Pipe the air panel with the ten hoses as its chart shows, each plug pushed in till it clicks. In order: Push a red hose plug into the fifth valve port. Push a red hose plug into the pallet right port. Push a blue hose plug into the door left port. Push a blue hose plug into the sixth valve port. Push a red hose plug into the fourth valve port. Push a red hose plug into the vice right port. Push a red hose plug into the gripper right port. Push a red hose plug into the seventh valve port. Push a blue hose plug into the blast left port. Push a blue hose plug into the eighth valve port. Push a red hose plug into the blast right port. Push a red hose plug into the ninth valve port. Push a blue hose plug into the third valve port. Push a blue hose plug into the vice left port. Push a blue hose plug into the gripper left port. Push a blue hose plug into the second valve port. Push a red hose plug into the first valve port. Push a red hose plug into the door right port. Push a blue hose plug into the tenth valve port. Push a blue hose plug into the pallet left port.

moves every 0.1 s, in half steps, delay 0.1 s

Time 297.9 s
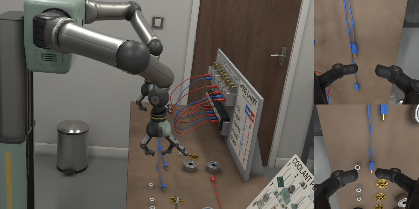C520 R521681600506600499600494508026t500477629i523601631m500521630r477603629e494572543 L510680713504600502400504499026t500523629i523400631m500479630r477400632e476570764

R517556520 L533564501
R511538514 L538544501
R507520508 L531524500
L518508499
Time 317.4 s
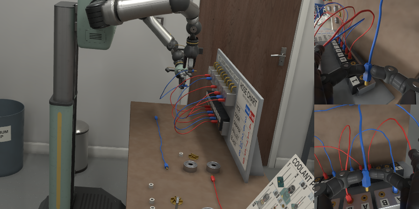C520 R558634764502600509498491600008t500485627i523578645m500511631r477586642e526539694 L560673814514550415495586550007t500515628i523422645m500491630r477411640e490586885

R510494513 L567528465
R502496499499498498500 L549518445
L528510430
L509506418
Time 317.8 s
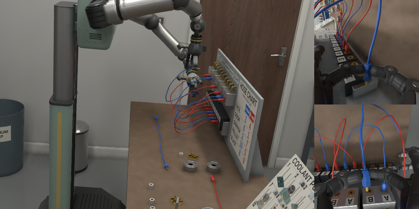C520 R560633767502600505493495600008t500485627i523578645m500511631r477586642e526538699 L574679805512548413498588548007t500515628i523422645m500491630r477411640e500593871

L504502414
L503502412e524510462
L501502416e525510460
L501504423e520512460
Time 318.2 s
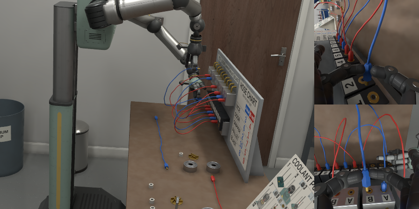C520 R560633767502600505493495600008t500485627i523578645m500511631r477586642e526538699 L576680786512548413498587548007t500515628i523422645m500491630r477411640e504596864

L499504440
L496506458
L496502477
L497500490
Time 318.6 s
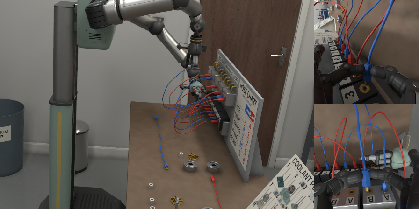C520 R560633767502600505493495600008t500485627i523578645m500511631r477586642e526538699 L576682774512549413498587549007t500515628i523422645m500491630r477411640e506598860

hold
Rt500514492m500475478
hold
hold
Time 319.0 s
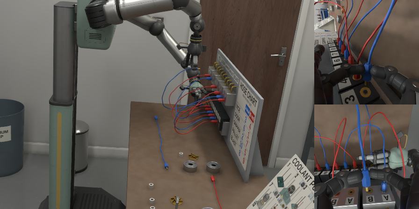C520 R560633767502600505493495600008t500485627i523578645m500510631r477586642e526538699 L576682774512548413498587549007t500515628i523422645m500491630r477411640e506598859

Rt500515491m500476481
hold
hold
L501496502
L507492508499498498500
